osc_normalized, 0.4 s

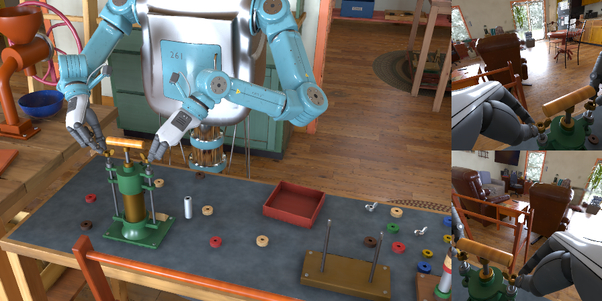R 540 -79 256, 0 53 -85, 100 1 1, 0, tips 15 41 124, 16 54 126, 6 45 63. L 538 65 256, 1 -53 -85, -100 -1 -1, 0, tips 15 -41 124, 16 -55 125, 7 -44 63. Base. Camera 1319 493 788, -82 -26 -51, -30 95 0

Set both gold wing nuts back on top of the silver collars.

[-0.007, 0.005, -0.048, 0.000, 0.000, 0.000, 1.00, 0.000, 0.000, 0.000, 0.000, 0.000, 0.000, 0.000, 0.000, 0.000, -0.006, -0.001, -0.055, 0.000, 0.000, 0.000, 1.00, 0.000, 0.000, 0.000, 0.000, 0.000, 0.000, 0.000, 0.000, 0.000, 0.000, 0.000, 0.000]
